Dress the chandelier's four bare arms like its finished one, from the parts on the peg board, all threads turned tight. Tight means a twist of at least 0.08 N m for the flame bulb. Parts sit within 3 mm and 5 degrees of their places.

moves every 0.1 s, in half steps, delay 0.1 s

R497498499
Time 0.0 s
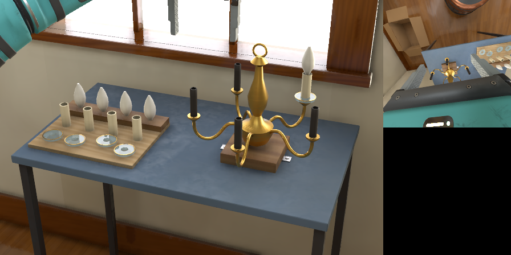C530 R504621542500600500405500532110

E496510
E487533
E473567
E459602
E449626
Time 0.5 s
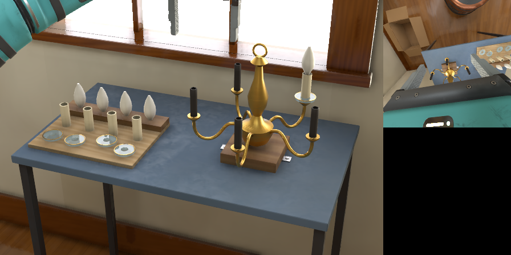C530 R504621542500600500405500532110

E446635
E449626
E460600
E474564
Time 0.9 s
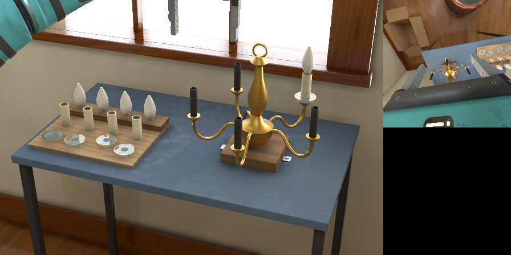C530 R504621542500600500405500532110

hold
hold
hold
hold
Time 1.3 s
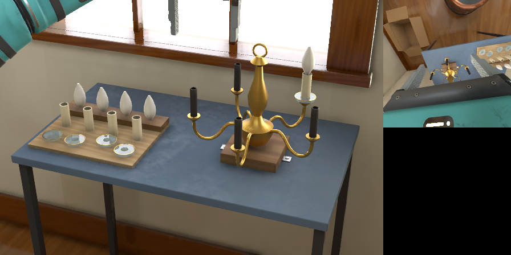C530 R504621542500600500405500532110

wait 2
B501500500
B510500500
B523500500
B534500499
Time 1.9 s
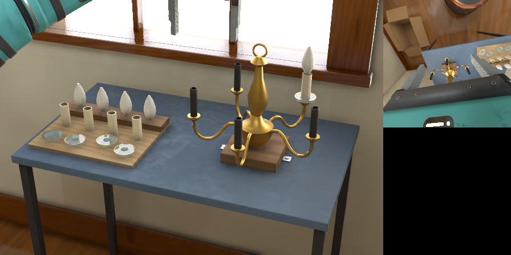C530 R504621542500600500405500532110

B533500499
B520500500
hold
hold
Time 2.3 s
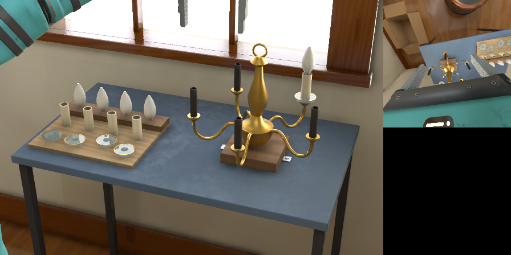C530 R508622555499600499405500532110

hold
hold
hold
hold
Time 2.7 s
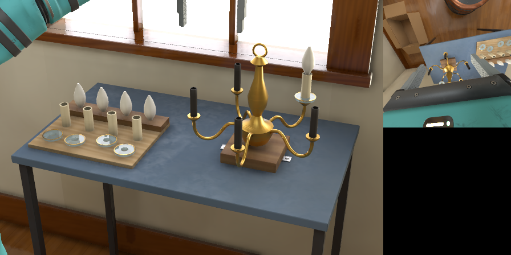C530 R508621553500600500405500532110

hold
R489512506502500499500
R480528515504498499500
R461554528508496497500
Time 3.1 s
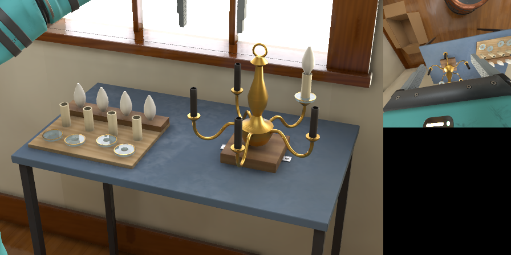C530 R508622554500600500405500532110

R448576539512494498500
R436594548516492497500
R432606555518490496494
R428610558520490496500
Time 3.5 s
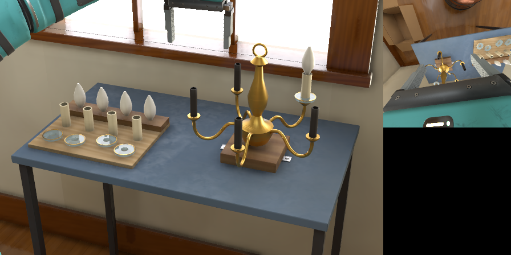C530 R500634560501600506404499529110

R426610559522490496490
R425610560524490496500
R424610559524488496488
R424610558524488496500
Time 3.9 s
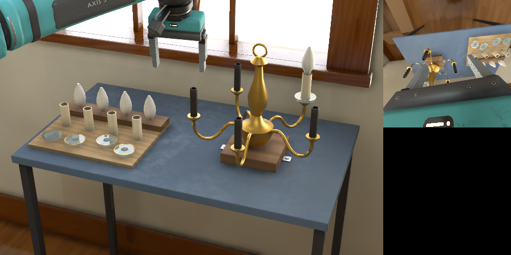C530 R489652570502599517403498523084

R423610559524488497490
R423608559526488497500
R424610558526488497497
R423608558526488495500
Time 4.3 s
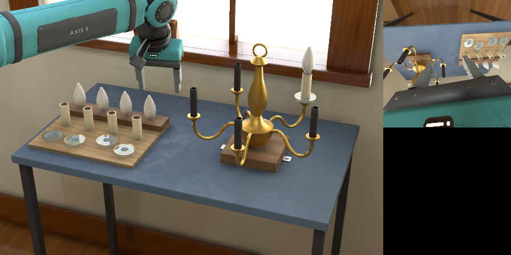C530 R478669579503596529401498517069

R422608557524488496500
R421608558524488497500
R422608556524488497500
R424610557522490496500
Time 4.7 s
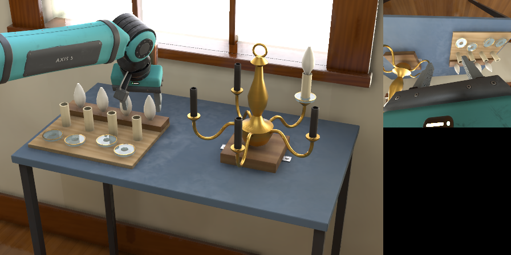C530 R466686588503591541401498510069

R427608557520490496500
R434606557518492497500
R448602558518492497500
R467586550
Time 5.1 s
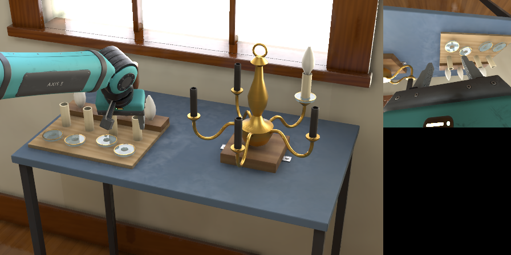C530 R455703597502587550400500505069

R482564539508496500500
R493538524504498500500
hold
hold
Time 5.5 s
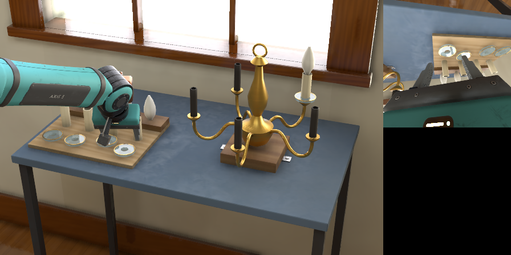C530 R452714603502584554400500503069

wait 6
R500496498
hold
hold
R498508504
R498524512
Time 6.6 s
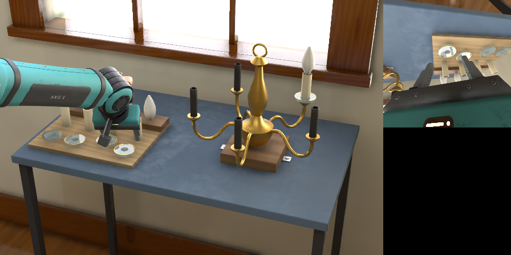C530 R452714603502584554400500503069

R497544524
R497558534
R499558536
R499554534
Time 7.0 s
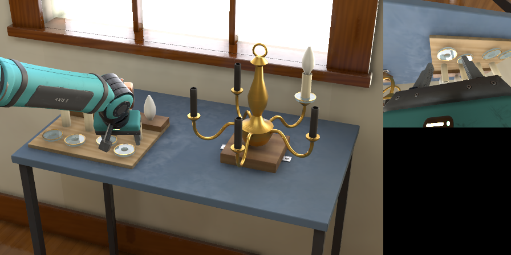C530 R451721607502584554400500503069

R499542526
R499532520
R498520512
hold
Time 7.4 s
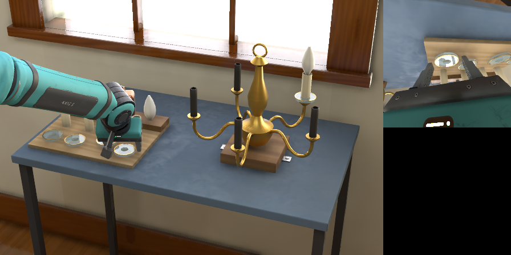C530 R451727611502584554400500503069

hold
R500498500500500500483
R500498498
hold
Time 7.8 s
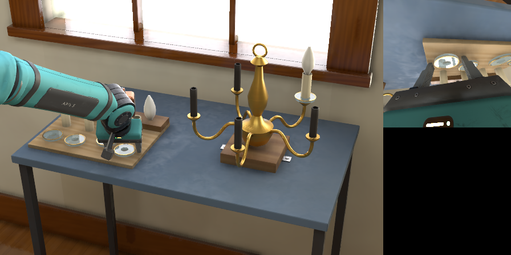C530 R451729612502584554400500503068

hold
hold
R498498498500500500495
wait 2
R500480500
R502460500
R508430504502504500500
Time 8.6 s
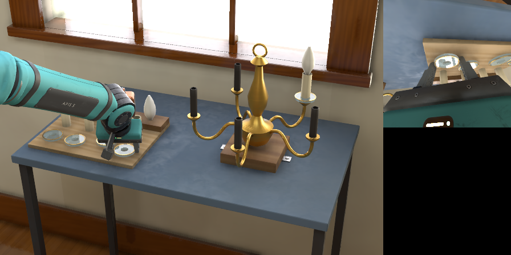C530 R451728612502584554400500503057

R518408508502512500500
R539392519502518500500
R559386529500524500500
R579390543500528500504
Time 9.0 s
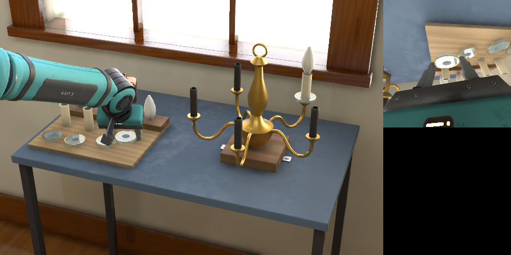C530 R453719613503584554400500506058

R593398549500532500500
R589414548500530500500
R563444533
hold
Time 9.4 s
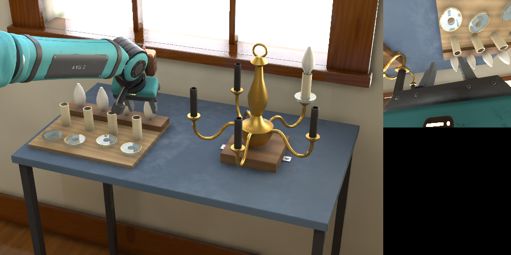C530 R467701620512584553403499522052

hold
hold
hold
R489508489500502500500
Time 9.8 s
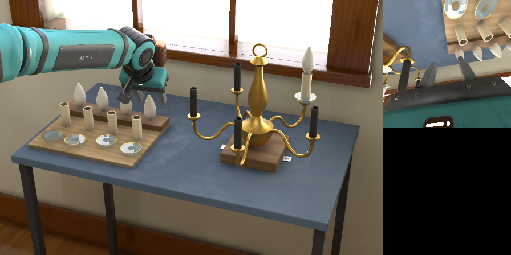C530 R471697623514584552404500527052

R475518476500506500509
R453536457500512500500
R435550440502518499515
R422562430501524498500
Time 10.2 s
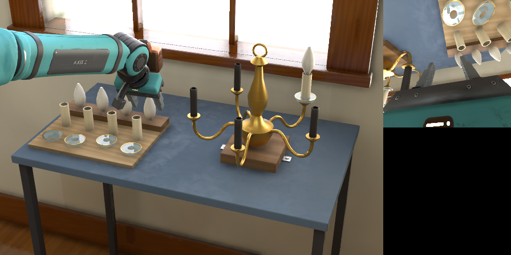C530 R468700620515584551404499529061

R419570426502526499500
R430566436500522500500
R446560453500516500500
R470548476
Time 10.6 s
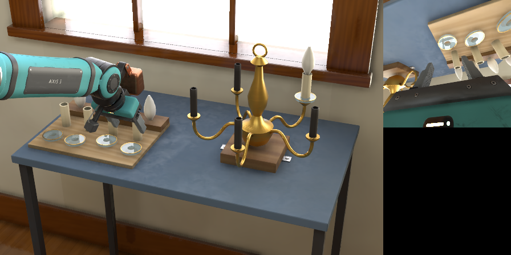C530 R455711609523584550409500542068

R487536495
R497524504500502500500
hold
hold
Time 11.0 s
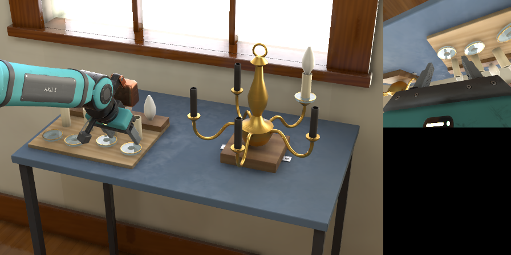C530 R453717607524584549410500545068

hold
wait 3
R504512507
R508528516
R513546527
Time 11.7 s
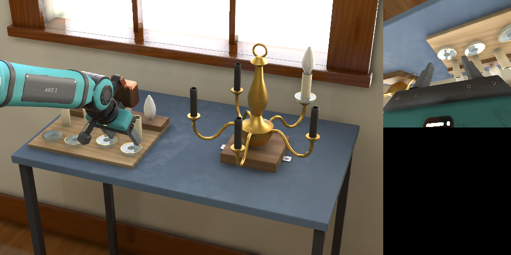C530 R453718608524584549411500545068

R515554530
R514552529
R512540523
R507524514
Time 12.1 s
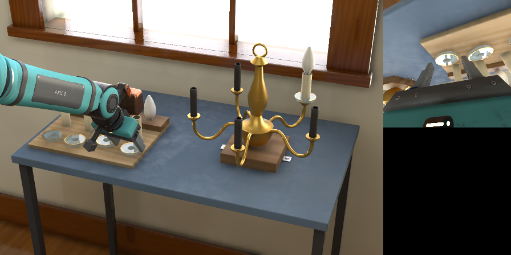C530 R455726612524584549411500545068

hold
hold
R499500498500500500484
R499498498
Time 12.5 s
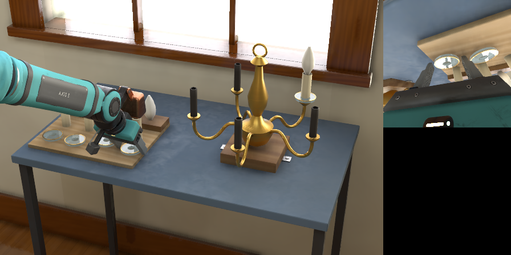C530 R456729614524584549411500545068

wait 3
R500498500500500500494
hold
hold
R499498498
R499494498
R499480498
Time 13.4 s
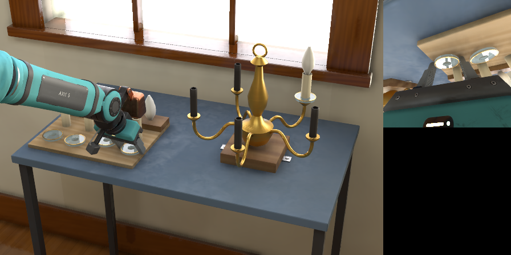C530 R456729614524584549411500545057

R502460499
R505432502500502500500
R514406506500506500500
R530386516500510500500
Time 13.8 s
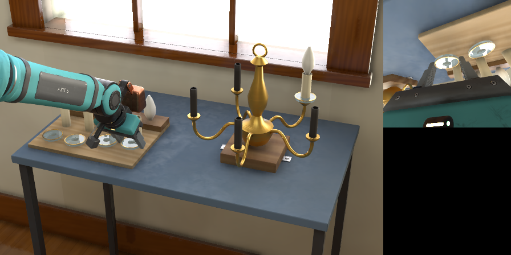C530 R457725614524584549411500545057

R548376523500512500500
R565378533500512500500
R577382540500514500500
R586390545500514500500
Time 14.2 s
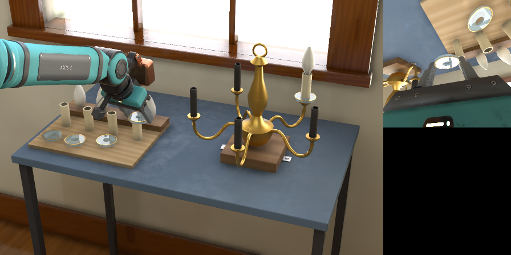C530 R464705618527584547414500550057

R592396550502516499500
R598404552501516497500
R603410555501516497500
R609418557499516498500
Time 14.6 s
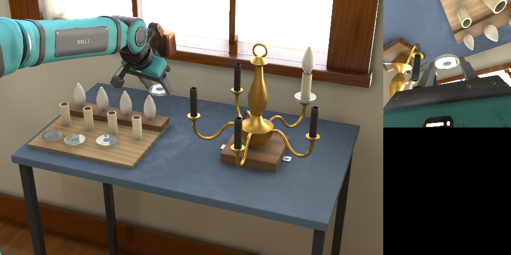C530 R478689626531584544418500557057

R613426559500516500500
R617436563500516500500
R620444563502516499500
R621456566502514499500
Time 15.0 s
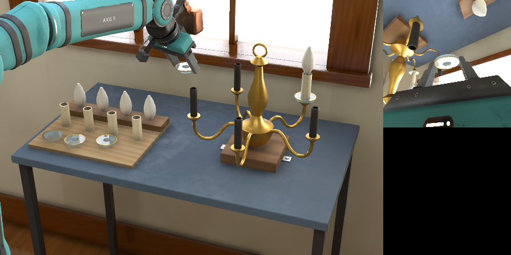C530 R496678635534585541423500564057

R625466567502514499500
R626480567501514499500
R624494568500514497500
R610510558500512497500
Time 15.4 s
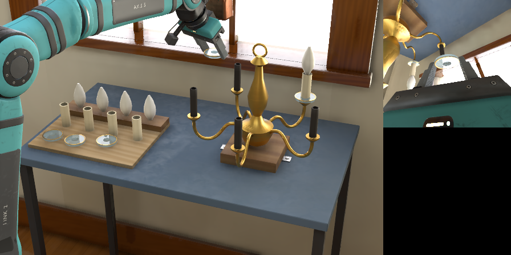C530 R516673646537585539428499570057

R590524549500510497500
R557532530
R529532516
R509522505
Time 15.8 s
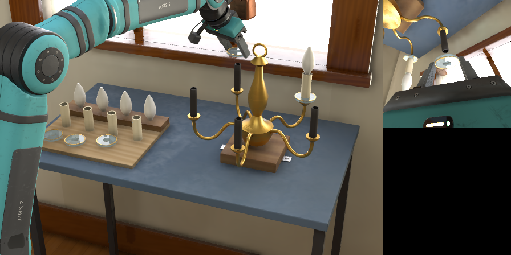C530 R530677654539584536432500573057

R500512500
hold
hold
hold
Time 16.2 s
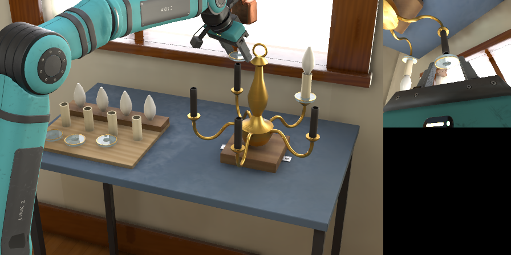C530 R530680654540584537432500573057

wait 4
R496494499
hold
hold
R496498499
R494502497
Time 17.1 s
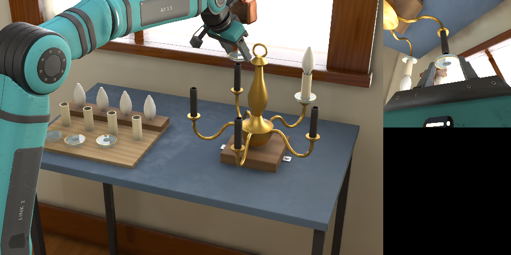C530 R530680654540584537432500573057

R491506497503500500500
R493510499
R494512497
R496512499
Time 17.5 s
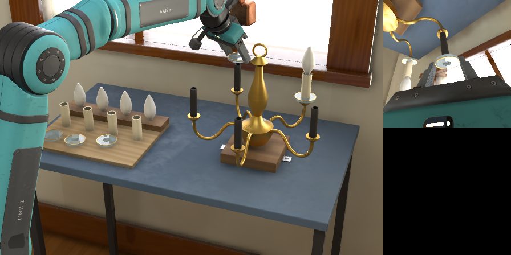C530 R529681654540584537432500573057

R499512499
R499512499
R499510499
R497508497
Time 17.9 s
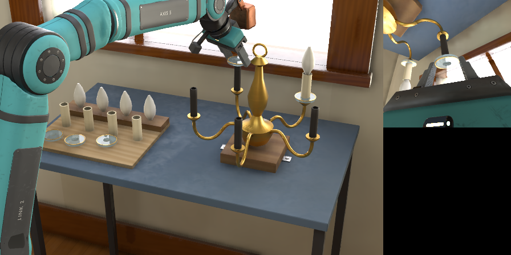C530 R529684654540584537432500573057

hold
hold
hold
R497498500
R497512500
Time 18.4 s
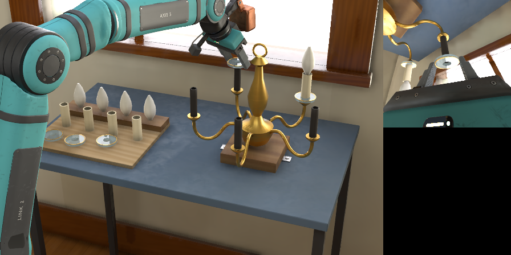C530 R529685654540584537432500573057

R497532500
R499554499
R499570499
R497572500500500500500
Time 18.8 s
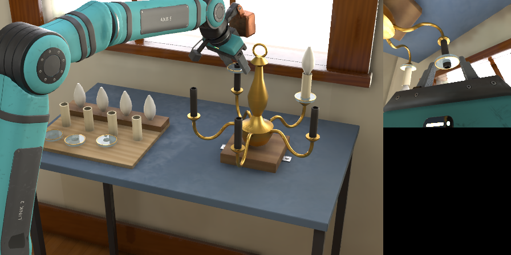C530 R529690654540584537432500573057

R499568499
R496552499
R497538497
R497522497
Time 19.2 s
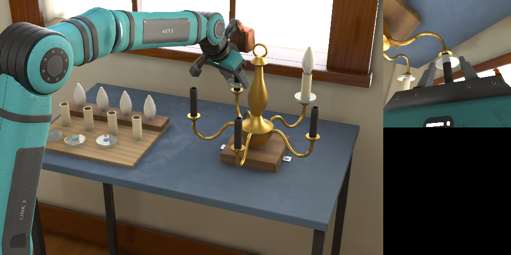C530 R529701654540584537432500573057

hold
hold
hold
hold
R497496500500500500511
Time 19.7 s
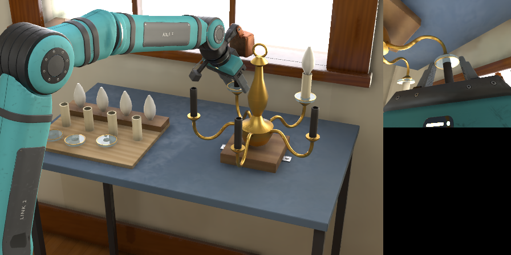C530 R529703654540584537432500573057

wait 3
R499496499
hold
hold
R491482492
R481464485
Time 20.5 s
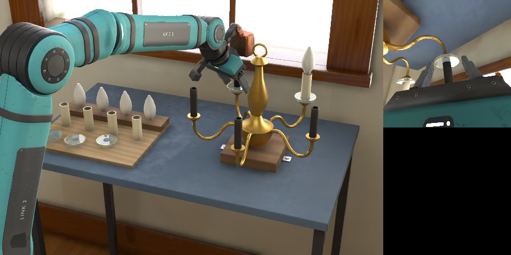C530 R529703654540584537432500573068

R461442475500498500500
R439428466500494500500
R412430462500488500500
R387440460500484500500
